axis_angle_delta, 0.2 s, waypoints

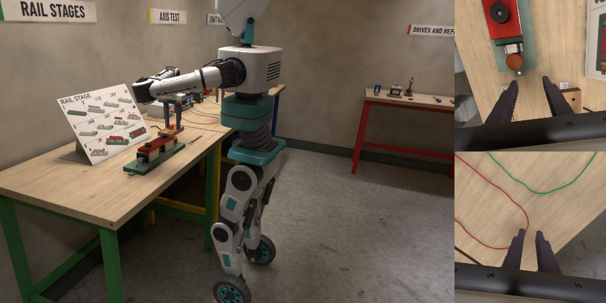R 404 -414 122, 0 0 -100, -77 -64 0, 22. L 394 103 92, 0 0 -100, 100 10 0, 50. Base. Camera -499 1332 588, 40 -83 -38, -89 -45 5

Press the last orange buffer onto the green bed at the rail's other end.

right position: 0.0 0.0 0.0; rotation: 0.97 -0.23 -0.01 0.1
left position: 3.2 -3.8 0.3; rotation: -0.22 -0.96 -0.15 0.2
base: 0.0 0.0 0.0
